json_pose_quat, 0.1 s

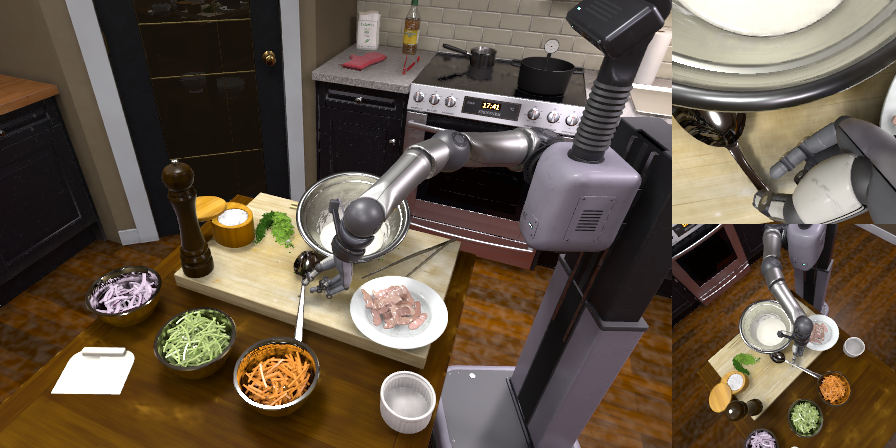R 609 172 980, 84 10 -54, -53 -11 -84, 6, tips 13 26 104, 13 53 105, 5 36 63, -8 34 56. Camera 555 830 1613, 1 -81 -59, -100 -2 1
{"arm": {"position": [0.609, 0.172, 0.980], "rotation": [0.352, -0.667, 0.569, -0.329], "gripper": 0.006, "thumb": [0.013, 0.026, 0.104], "index": [0.013, 0.053, 0.105], "middle": [0.005, 0.036, 0.063], "ring": [-0.008, 0.034, 0.056]}}

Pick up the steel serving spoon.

{"arm": {"position": [0.613, 0.165, 0.974], "rotation": [0.351, -0.662, 0.573, -0.334]}}
